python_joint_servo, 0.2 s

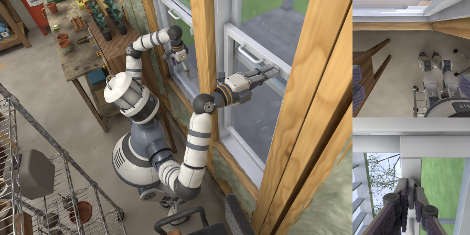R joints 18 132 -122 83 -85 -59 123, 414 -320 1455, 100 0 0, 0 1 -100, 8. L joints 169 39 66 86 -45 -111 46, 340 220 1128, 0 0 -100, 0 -100 0, 120. Torso joints 403. Camera -31 -752 1997, 18 62 -77, 88 -44 -15
right.servo_j([0.312, 2.298, -2.125, 1.440, -1.486, -1.022, 2.149])
right.gripper.move(0.008)
left.servo_j([2.958, 0.677, 1.157, 1.509, -0.778, -1.935, 0.806])
left.gripper.move(0.120)
torso.move(0.403)

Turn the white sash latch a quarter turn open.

right.servo_j([0.313, 2.297, -2.126, 1.442, -1.487, -1.021, 2.169])
right.gripper.move(0.036)
